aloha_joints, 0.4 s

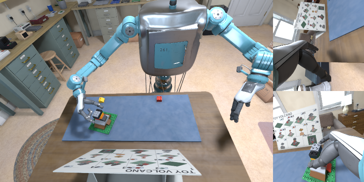R joints 4 49 21 89 96 -56 13, 501 -439 110, 25 78 -58, 95 -31 0, 53, tips 15 0 124, 15 93 126, 6 44 72. L joints 55 47 -35 108 58 -75 -21, 561 241 156, 28 20 -94, -57 82 0, 96, tips 15 12 123, 21 -106 124, 4 -106 125. Torso joints 273. Base. Camera 884 -181 685, -68 -6 -73, 1 100 -9
[0.954, 0.812, -0.614, 1.889, 1.019, -1.303, -0.361, 1.00, 0.015, 0.012, 0.123, 0.021, -0.106, 0.124, 0.004, -0.106, 0.125, 0.069, 0.862, 0.360, 1.550, 1.670, -0.984, 0.222, 0.56, 0.015, 0.000, 0.124, 0.015, 0.093, 0.126, 0.006, 0.044, 0.072, 0.273, 0.000, 0.000, 0.000]

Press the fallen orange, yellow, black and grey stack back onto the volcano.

[0.954, 0.812, -0.614, 1.889, 1.018, -1.303, -0.361, 1.00, 0.015, 0.012, 0.123, 0.021, -0.106, 0.124, 0.004, -0.106, 0.125, 0.063, 0.870, 0.373, 1.552, 1.674, -0.990, 0.219, 0.56, 0.015, 0.000, 0.124, 0.015, 0.093, 0.125, 0.006, 0.044, 0.074, 0.273, 0.000, 0.000, 0.000]
